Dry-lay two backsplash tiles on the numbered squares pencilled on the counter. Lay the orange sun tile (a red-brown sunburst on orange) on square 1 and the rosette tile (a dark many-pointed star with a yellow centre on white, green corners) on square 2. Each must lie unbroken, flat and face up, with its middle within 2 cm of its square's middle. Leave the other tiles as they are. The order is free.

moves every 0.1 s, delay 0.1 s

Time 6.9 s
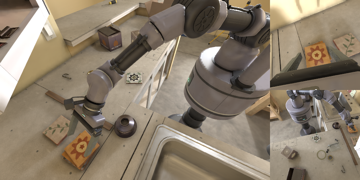C550 R443620285458577451424500565091e537529342

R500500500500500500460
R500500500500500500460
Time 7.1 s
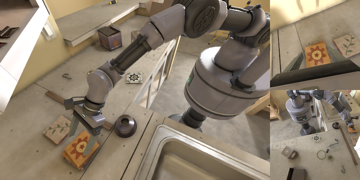C550 R443621285458577451424500565091e537529342

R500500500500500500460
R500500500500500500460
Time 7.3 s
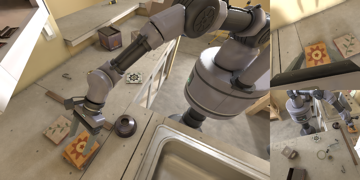C550 R443620285458577451424500565074e537529342

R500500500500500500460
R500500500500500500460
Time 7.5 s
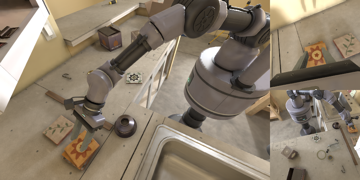C550 R443621285458577451424500565045e537529342

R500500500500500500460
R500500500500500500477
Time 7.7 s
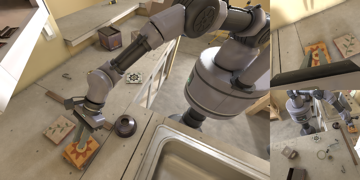C550 R443620285458577451424500565002e537529342

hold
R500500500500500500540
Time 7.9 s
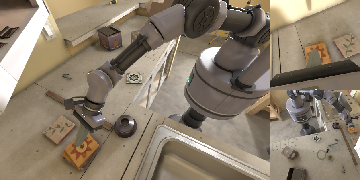C550 R443621285458577451424500565000e537529342

R500500500500500500540
R500500500500500500540
R500500500500500500540
